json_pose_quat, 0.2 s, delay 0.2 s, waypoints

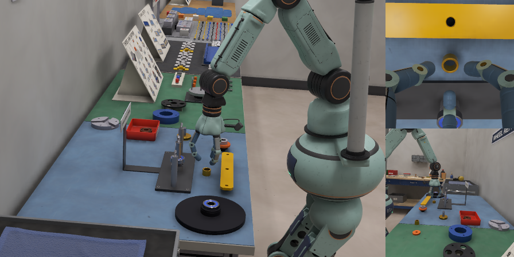R 375 188 922, 1 0 -100, 49 87 1, 43, tips 0 -30 147, 25 15 147, -25 14 147. Base. Camera 353 1841 1648, 4 -93 -36, -100 -7 6
{"arm": {"position": [0.375, 0.188, 0.922], "rotation": [0.002, 0.252, 0.968, 0.003], "gripper": 0.043, "thumb": [0.000, -0.030, 0.147], "index": [0.025, 0.015, 0.147], "middle": [-0.025, 0.014, 0.147]}, "base": [0.000, 0.000, 0.000]}

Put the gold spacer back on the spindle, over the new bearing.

{"arm": {"position": [0.375, 0.188, 0.917], "rotation": [0.004, 0.254, 0.967, 0.005], "index": [0.026, 0.015, 0.147], "middle": [-0.026, 0.014, 0.147]}}
